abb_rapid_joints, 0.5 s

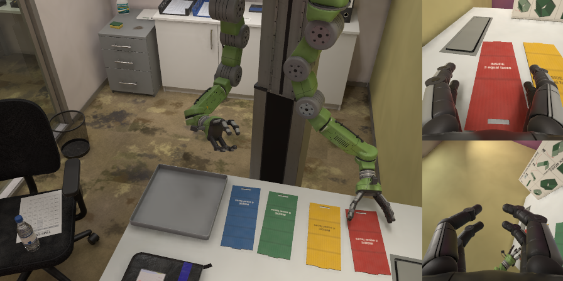R joints -6 -27 33 85 122 -72 84, 460 57 364, 39 90 20, 41 3 -91, 35, tips 18 -26 147, 18 26 146, -18 26 147, -18 -26 146. L joints 96 -24 33 53 92 -70 1, 254 547 52, 79 41 -46, 46 -89 -1, 126, tips 18 74 147, 18 -74 146, -18 -74 147, -18 72 147. Torso joints 834. Base. Camera 1363 602 1250, -63 -44 -64, -55 83 -2
T_ROB_R: MoveAbsJ [-5.7,-27.0,33.4,85.2,122.4,-72.3,83.8], vmax, fine, tool0;
T_ROB_R: g_MoveTo 35.4;
T_ROB_R: Set_thumb [18.4,-25.8,146.7];
T_ROB_R: Set_index [18.4,25.6,146.5];
T_ROB_R: Set_middle [-18.4,25.8,146.9];
T_ROB_R: Set_ring [-18.4,-25.9,146.3];
T_ROB_L: MoveAbsJ [95.7,-24.1,33.2,53.2,92.5,-70.1,0.7], vmax, fine, tool0;
T_ROB_L: g_MoveTo 126.1;
T_ROB_L: Set_thumb [18.4,73.9,146.5];
T_ROB_L: Set_index [18.4,-74.3,146.4];
T_ROB_L: Set_middle [-18.4,-74.3,146.7];
T_ROB_L: Set_ring [-18.4,71.6,147.4];
Set_torso [833.8];
Set_base [0.0,0.0,0.0];

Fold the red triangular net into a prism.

T_ROB_R: MoveAbsJ [-5.7,-26.9,33.4,85.1,122.4,-72.4,83.9], vmax, fine, tool0;
T_ROB_R: g_MoveTo 36.1;
T_ROB_R: Set_thumb [18.4,-26.0,146.9];
T_ROB_R: Set_index [18.4,26.2,147.1];
T_ROB_R: Set_middle [-18.4,26.2,147.1];
T_ROB_R: Set_ring [-18.4,-26.1,146.7];
T_ROB_L: MoveAbsJ [95.1,-25.9,33.7,54.5,92.7,-69.9,1.4], vmax, fine, tool0;
T_ROB_L: g_MoveTo 125.8;
T_ROB_L: Set_index [18.4,-73.6,146.7];
T_ROB_L: Set_middle [-18.4,-74.4,146.8];
T_ROB_L: Set_ring [-18.4,73.3,146.6];
Set_base [0.1,-0.1,0.0];
